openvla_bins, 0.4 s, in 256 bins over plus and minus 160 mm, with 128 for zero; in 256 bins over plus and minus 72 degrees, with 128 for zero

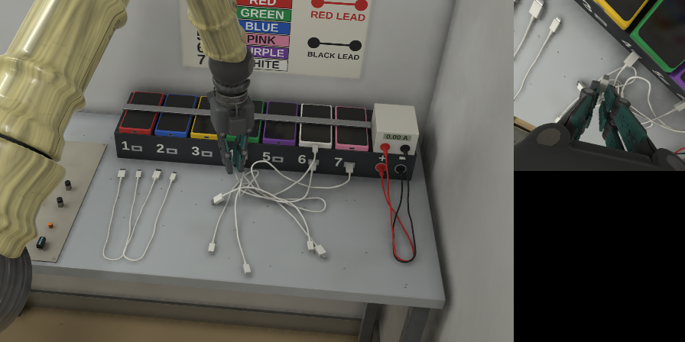R -51 -23 1395, -1 81 58, 96 -16 24, 11. Base. Camera 974, 3 -77 -64

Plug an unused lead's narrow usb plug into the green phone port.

138 114 136 130 153 150 1 128 128 128
